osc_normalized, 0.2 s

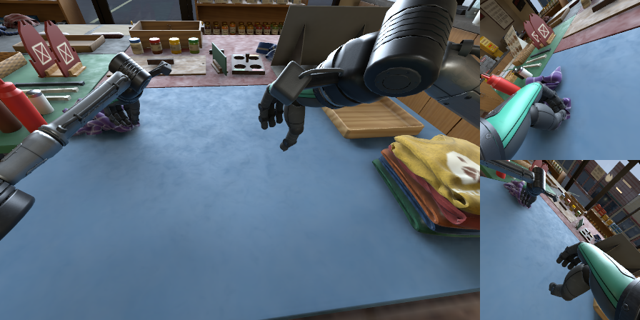R 495 -113 152, 14 4 -99, 93 35 14, 44, tips 15 17 124, 21 77 126, 4 77 125, -13 77 122, -28 79 109. L 756 254 16, 7 7 -100, -67 -73 -10, 0, tips 16 -45 122, 21 -57 125, 4 -57 124, -12 -54 122, -27 -56 109. Base. Head -6 30. Camera 204 -10 380, 70 -9 -71, -10 -99 3

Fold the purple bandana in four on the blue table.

[0.000, 0.000, 0.000, 0.000, 0.000, 0.000, 0.07, 0.000, 0.000, 0.000, 0.000, 0.000, 0.000, 0.000, 0.000, 0.000, 0.000, 0.000, 0.000, 0.000, 0.000, 0.000, -0.024, -0.026, 0.073, 0.013, -0.021, -0.026, 0.99, 0.000, 0.000, 0.000, 0.000, 0.000, 0.000, 0.000, 0.000, 0.000, 0.000, 0.008, 0.000, -0.002, 0.007, 0.000, 0.000, 0.000, 0.000, 0.000, 0.000]
